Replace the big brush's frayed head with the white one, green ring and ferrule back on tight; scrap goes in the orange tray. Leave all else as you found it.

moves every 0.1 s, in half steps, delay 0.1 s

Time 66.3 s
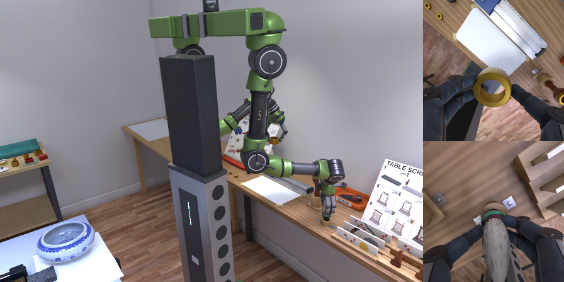C520 R611711590500600500508500400022t500480644i512520646m488519646e530632564 L568653670492600503593508463043t500530645i512470646m488470646e481633651

R498384504500514500500
R497368512500516500500
R498364531500518500500
R498368551500518500500
R499380576501518502500
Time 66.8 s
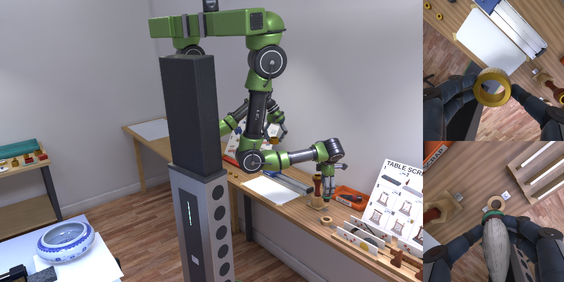C520 R611688593501600500499500400022t500480644i512520646m488519646e525631563 L568653670492600503593508463043t500530645i512470646m488470646e481633651

R500392594501518502500
R499410613503518500500
R500428624502518499500
R497454627502516499500
R499480623503516500500
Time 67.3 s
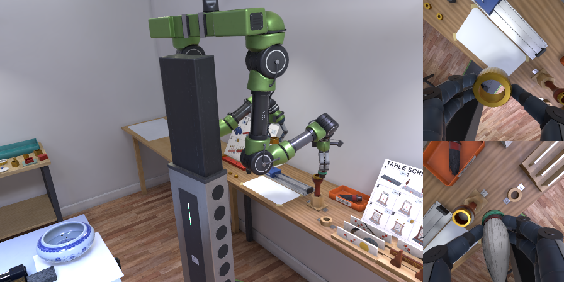C520 R612669613501600499486499401022t500480644i512520646m488519646e531632560 L568653670492600503593508463043t500530645i512470646m488470646e481633651

R498510598503512500500
R498532564
R497538530
R497528510
hold
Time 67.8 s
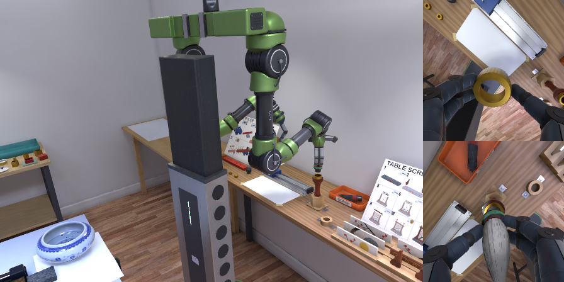C520 R612672629500600500480500402022t500480644i512520646m488519646e539633562 L568653670492600503593508463043t500530645i512470646m488470646e481633651

R497504500500500500500
hold
hold
hold
R497504500
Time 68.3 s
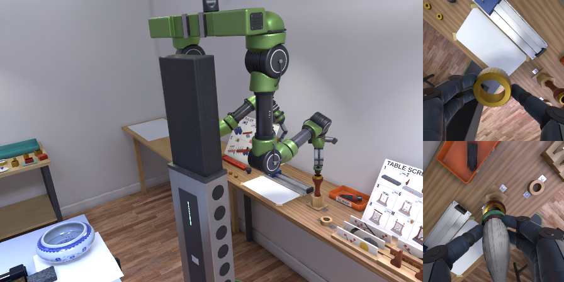C520 R612673629500600500480500402022t500480644i512520646m488519646e539633562 L568653670492600503593508463043t500530645i512470646m488470646e481633651

R497508500500502500500
R496512498
R499514498
R499514498
R499514498
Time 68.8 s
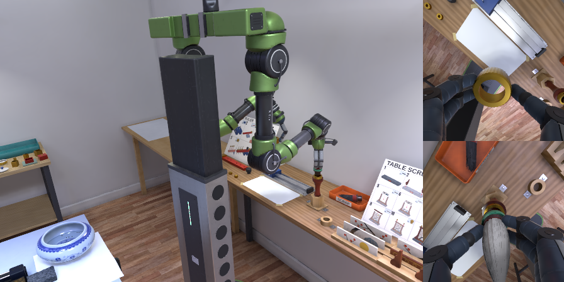C520 R612675629500600500479500402022t500480644i512520646m488519646e539633562 L568653670492600503593508463043t500530645i512470646m488470646e481633651

R497514500
R497514500
R497514500
R497514500
R497514500
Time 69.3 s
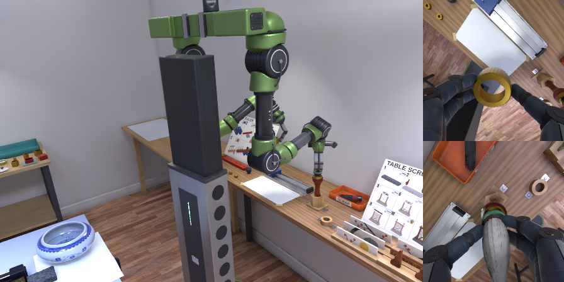C520 R612678629500600500479500402022t500480644i512520646m488519646e539633561 L568653670492600503593508463043t500530645i512470646m488470646e481633651

R499512498
R499510498
R499510498
R497508500
R497508500
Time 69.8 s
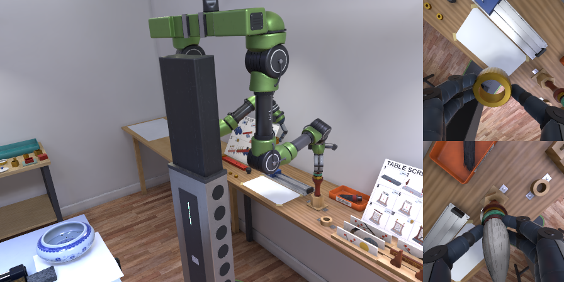C520 R612681629500600500479500402022t500480644i512520646m488519646e538633561 L568653670492600503593508463043t500530645i512470646m488470646e481633651

R497506500
R497506500
R497498500
hold
hold
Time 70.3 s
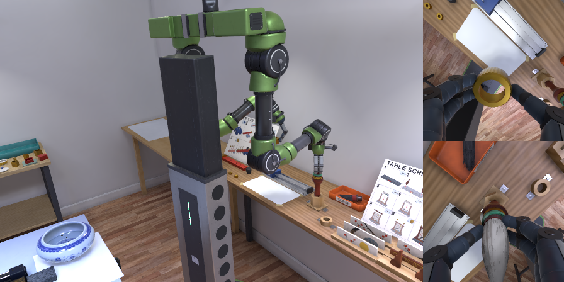C520 R612681629500600500479500402022t500480644i512520646m488519646e539633561 L568653670492600503593508463043t500530645i512470646m488470646e481633651

hold
hold
hold
Rt500509497i500491497m500492497
Rt500503499i500497499m500498499
Rt500499500i500501500m500501500
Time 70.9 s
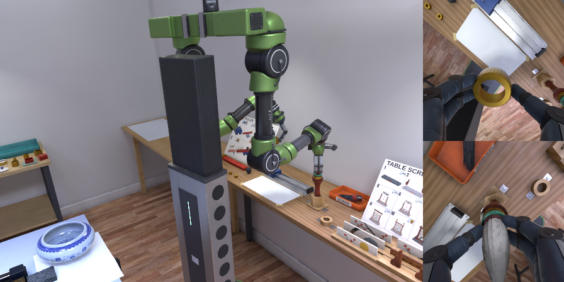C520 R612681629500600500479500402022t500480644i512520646m488519646e538633561 L568653670492600503593508463043t500530645i512470646m488470646e481633651

Rt500498500i500502500m500502500
Rt500497500i500503500m500503500
Rt500496500i500505500m500505500
Rt500494500i500507500m500508500
Rt500495501m500506501
Rt500496501
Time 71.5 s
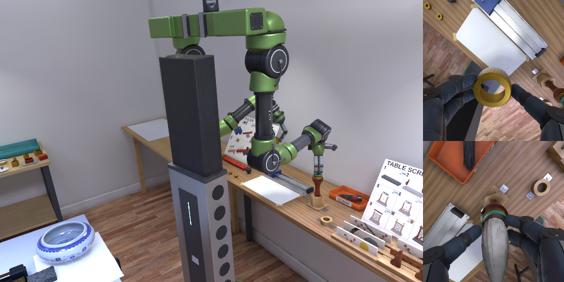C520 R612681629500600500479500402033t500475644i512525646m488525646e538633561 L568653670492600503593508463043t500530645i512470646m488470646e481633651

hold
R499492498t500497501i500502501m500502500 L504498495
R499464498t500498500 L522498476
R499428498t500496500i500503500m500504500 L544498455
R499392498 L570496433
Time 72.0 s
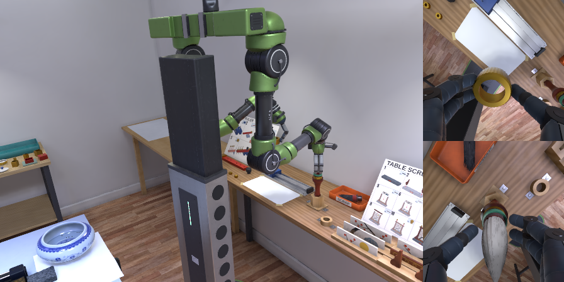C520 R612679629500600500479500402043t500469646i512530647m488530647e538633561 L569653668492600503593508463043t500530645i512470646m488470646e482633651

R501376492t500497500i500503500 L586496418
R509382466i500502500 L595496410
R520402433 L597496406
R529430398500502500500 L598496404
R536454378500506500500 L597496403
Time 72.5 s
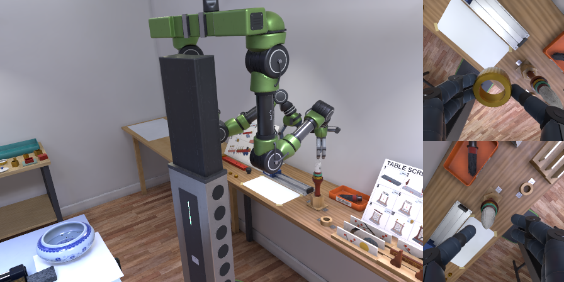C520 R614657623500600500479500402049t500466646i512533647m488532647e541633564 L587653652492600503593509463043t500530645i512470646m488470646e495631651

R540476366500510500500 L597496403
R540488363498512501500 L597498406
R542496362498514501500 L591504412
R542498362497514500500 L581514422
R543500361497516500500 L555530447
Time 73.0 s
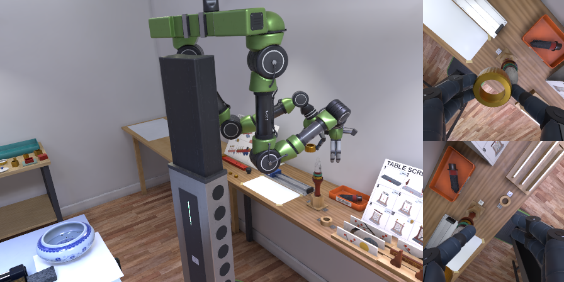C520 R622653597500600501472501404049t500466646i512533647m488532647e540633565 L607653633492600503593509463043t500530645i512470646m488470646e512624645

R542500362499516498500 L528542471
R541500365499516498500 L507534490
R537500373499514498500
R531498395497512500500
R525498419498510501500
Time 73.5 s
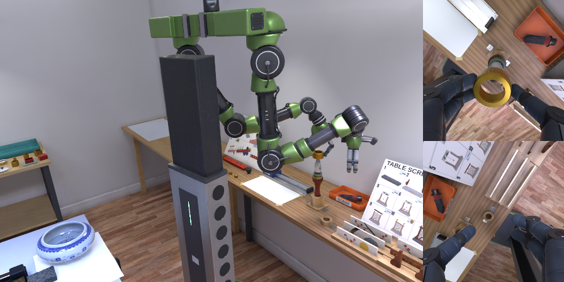C520 R631653570501600501462501407049t500466646i512533647m488532647e545634566 L612659628492600503593508463043t500530645i512470646m488470646e517622643

R513498450
R505500476
hold
hold
L496498501
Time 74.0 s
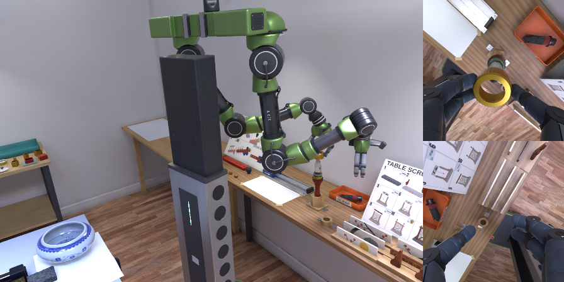C520 R633653562500600501459501409049t500466646i512533647m488532647e550633565 L612660628492600503593508463043t500530645i512470646m488470646e516622643

R497498500
hold
L497504500
L498524501
L498548504500500497500
L498570504
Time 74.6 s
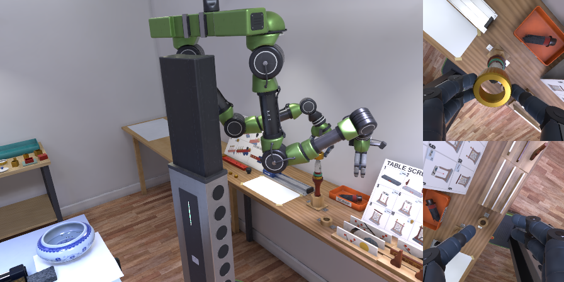C520 R633653562500600501459500409049t500466646i512533647m488532647e550633565 L612661628492600503593508463043t500530645i512470646m488470646e516622643

L497580502
L496580501
L496570501
L497546500
hold
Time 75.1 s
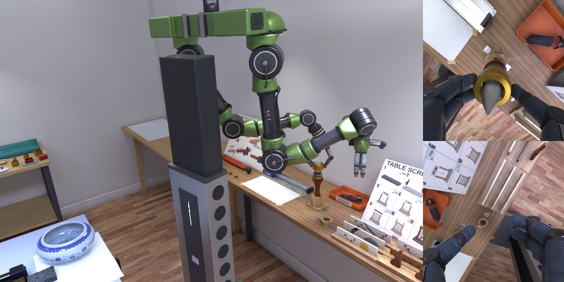C520 R633653562500600500459500409049t500466646i512533647m488532647e550633565 L613676628493600503593508463043t500530645i512470646m488470646e514623643

L497506500
hold
hold
hold
L496498501498500497500
L491500502497500492500
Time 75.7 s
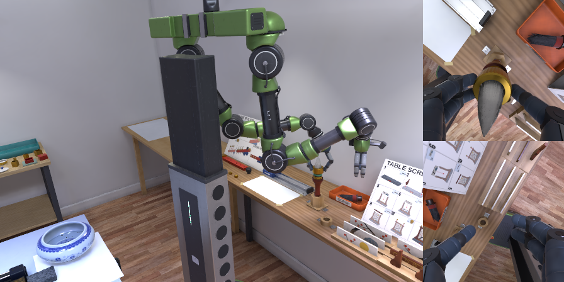C520 R633653562500600500459500409049t500466646i512533647m488532647e550633565 L613679628493600503593507463043t500530645i512470646m488470646e514623643

L490502503496500491500
L491504502
L494504499
L499504498
L500504497
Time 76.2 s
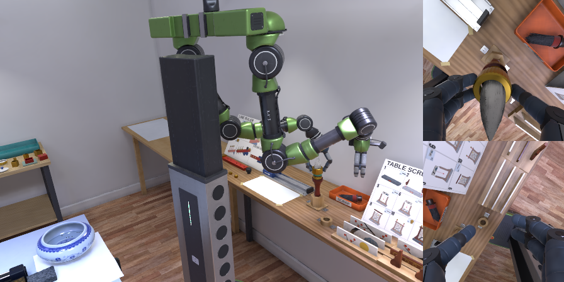C520 R633653562500600500459500409049t500466646i512533647m488532647e550633565 L612680629498600501593503463043t500530645i512470646m488470646e511625644

L502504499501500502500
L502504499504500505500
L500506500503500508500
L497508500503500508500
L497510500
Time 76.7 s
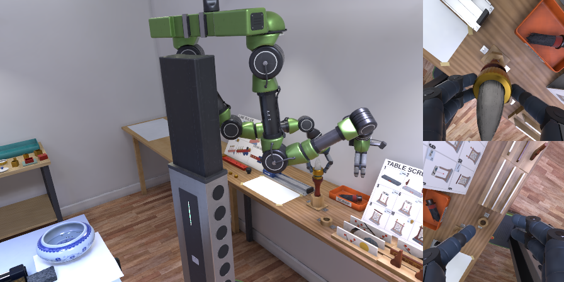C520 R633653562500600500459500409049t500466646i512533647m488532647e550633565 L612681628495600502593505463043t500530645i512470646m488470646e512624643

L497510500
L498510501
L497510500
L497510500
L497508500
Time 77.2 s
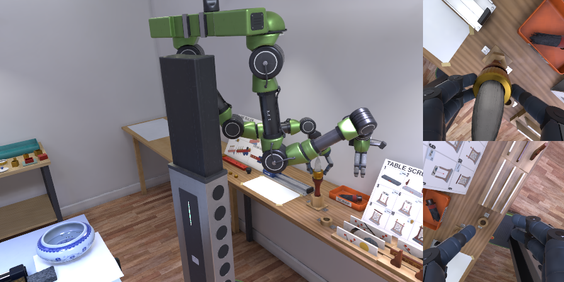C520 R633653562500600500459500409049t500466646i512533647m488532647e550633565 L612684628493600503593508463043t500530645i512470646m488470646e514623643

hold
hold
L496502501500504500500
L496500501500522500500t500483496i500515496m500515496
L496498501500548500500t500484496i500514496
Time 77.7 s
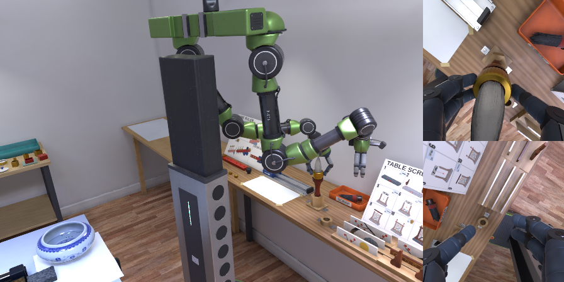C520 R633653562500600501459500409049t500466646i512533647m488532647e550633565 L613684628493600503593507463043t500530645i512470646m488470646e514623643

L494498499498584501500t500485497i500513497m500514497
L494498499500614503500t500485497m500513497
L496498498500634500500i500512497
L496498498500642500500t500485497m500512497
L494498499497644500500t500486497
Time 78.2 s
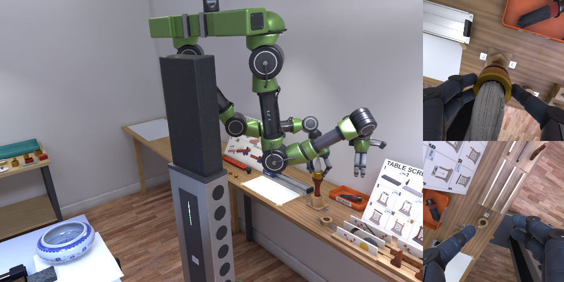C520 R633653562500600500459500409049t500466646i512533647m488532647e550633565 L612684628495600507559509420044t500531645i512470646m488470646e518621645

L494498499498644501500
L494498499498646501500
L494498499501646502500
L493498500501646502500
L494498502501646502500
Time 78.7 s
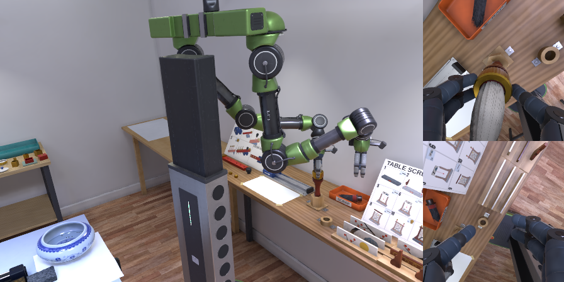C520 R633653562500600500459500409049t500466646i512533647m488532647e550633565 L612685628504600507464508407044t500531645i512470646m488470646e531612645

L494498502501646502500
L494498502501644502500
L494498502501644502500
L495498504503646500500
L495498504503646500500
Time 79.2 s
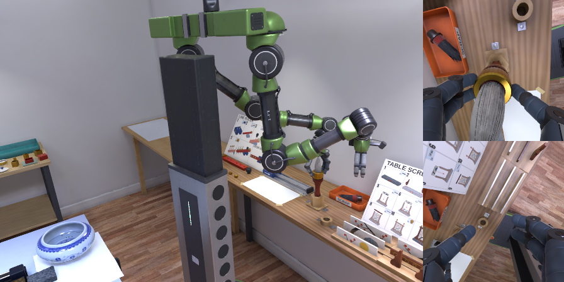C520 R633653562500600500459500409049t500466646i512533647m488532647e550633565 L612685628508600500402508480044t500531645i512470646m488470646e542601641

L495498504504646499500
L498498504504646499500
L498498504504646499500
L500498503503646498500
L500498503503646498500
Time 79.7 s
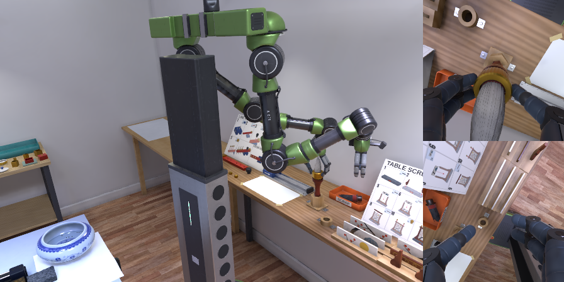C520 R633653562500600500459500409049t500466646i512533647m488532647e550633565 L612685629505600493430508571044t500531645i512470646m488470646e539604635

L500498503503646498500
L500498503503646498500
L501498502500646497500
L500498500500646497500
L500498500500646497500i500511498
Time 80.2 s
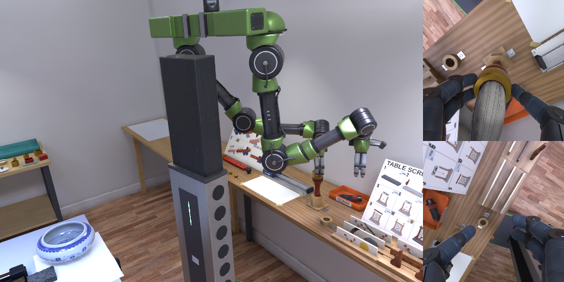C520 R633653562500600501459500409049t500466646i512533647m488532647e550633565 L612685629497600492522509597044t500531645i512470646m488470646e526615636

L500498500499646496500
L499498498499646496500
L499498498499640496500t500489498i500508498m500509498
L499498498499606496500t500496499i500503499m500503499
L500498500499568496500t500501500i500499500m500499500
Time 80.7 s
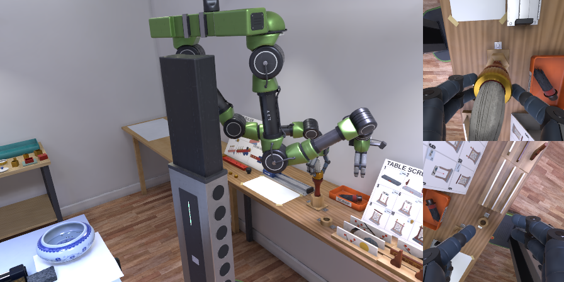C520 R633653562500600501459500409049t500466646i512533647m488532647e550633565 L612685629491600498594509533044t500531645i512470646m488470646e515622640

Lt500502500i500498500m500498500
L500498500499514498500t500503500i500497500m500497500
Lt500503500i500496500m500496500
Lt500503500i500497500
Lm500498500
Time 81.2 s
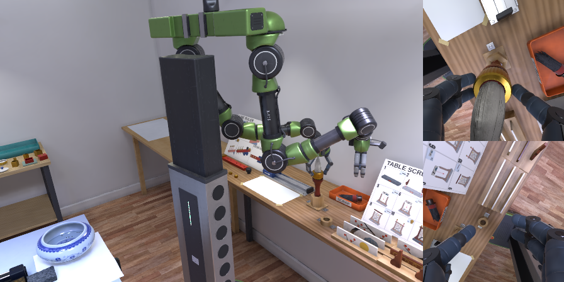C520 R633653562500600501459500409049t500466646i512533647m488532647e550633565 L612685628492600500600508504050t500534645i512467646m488467646e514623641

hold
L496498501500488500500t500503500i500497500m500497500
L496496501500466500500
L496496501500432500500
L496496501500398500500
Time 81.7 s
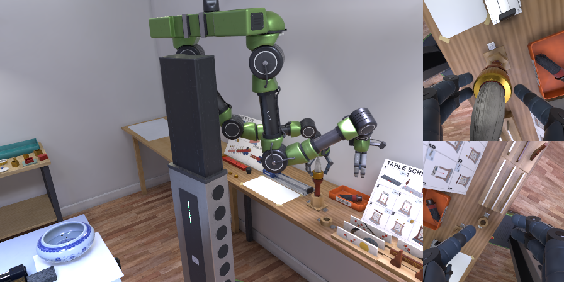C520 R633653562500600500459500409049t500466646i512533647m488532647e550633565 L612685629492600499599508513058t500538645i512463646m488463646e514623641

L496498501500372500500
L497498502500358500500
L500498503502352499500
L497498502502352499500
L497498502503352500500
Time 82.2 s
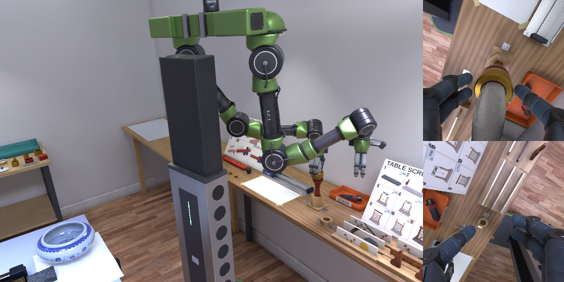C520 R633653562500600500459500409049t500466646i512533647m488532647e550633565 L612685629495600492552509585059t500539645i512463646m488463646e520619637

L496496501503352500500
L496496501503350500500
L494496502501350502500
L494496502501352502500
L494496502501352502500
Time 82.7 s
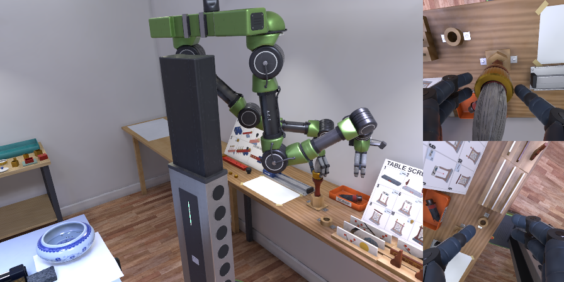C520 R633653562500600500459500409049t500466646i512533647m488532647e550633565 L612685628504600493454509588059t500539645i512463646m488463646e534609635

L494496499500352503500
L493496500500352503500
L494496499498352501500
L494498499498352501500
L496496498498350501500t500498500i500501500m500501500
